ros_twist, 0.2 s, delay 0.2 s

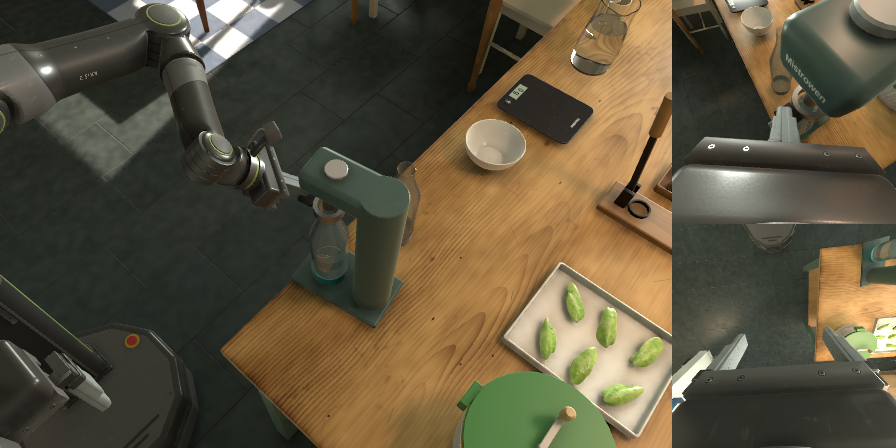R 598 81 631, 0 0 -100, 0 100 0, 110. L 400 581 291, 36 62 -70, 87 -50 0, 0. Camera 826 194 1097, -35 39 -85, 74 67 0

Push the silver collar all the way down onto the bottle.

right_twist: {linear: {x: -0.003, y: -0.003, z: 0.001}, angular: {x: 0.00, y: 0.00, z: 0.00}}
right_gripper: {position: 0.110}
left_twist: {linear: {x: 0.000, y: 0.000, z: -0.013}, angular: {x: 0.00, y: 0.00, z: 0.00}}
left_gripper: {position: 0.000}
